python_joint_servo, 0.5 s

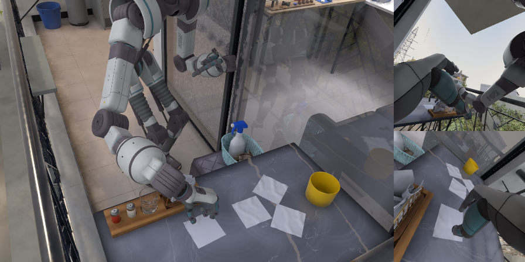R joints 54 43 3 73 70 -82 -68, 755 -582 788, 13 -7 -99, 61 79 3, 30, tips 21 23 153, 22 93 155, 9 54 93. L joints 12 13 -11 137 106 -59 -25, 346 -58 1003, -31 -94 -16, -59 32 -75, 119, tips 21 14 152, 30 -130 154, 6 -130 154. Torso joints 419. Base. Camera 1095 -1163 1767, -42 63 -65, 80 59 5
right.servo_j([0.947, 0.759, 0.056, 1.271, 1.226, -1.426, -1.183])
right.gripper.move(0.030)
right.move_thumb(0.021, 0.023, 0.153)
right.move_index(0.022, 0.093, 0.155)
right.move_middle(0.009, 0.054, 0.093)
left.servo_j([0.213, 0.223, -0.192, 2.397, 1.854, -1.032, -0.434])
left.gripper.move(0.119)
left.move_thumb(0.021, 0.014, 0.152)
left.move_index(0.030, -0.130, 0.154)
left.move_middle(0.006, -0.130, 0.154)
torso.move(0.419)
base.move(0.000, 0.000, 0.000)

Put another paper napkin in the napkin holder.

right.servo_j([1.122, 0.718, -0.046, 0.971, 1.225, -1.517, -1.223])
right.gripper.move(0.031)
left.servo_j([0.213, 0.223, -0.192, 2.396, 1.856, -1.032, -0.434])
left.move_thumb(0.021, 0.013, 0.152)
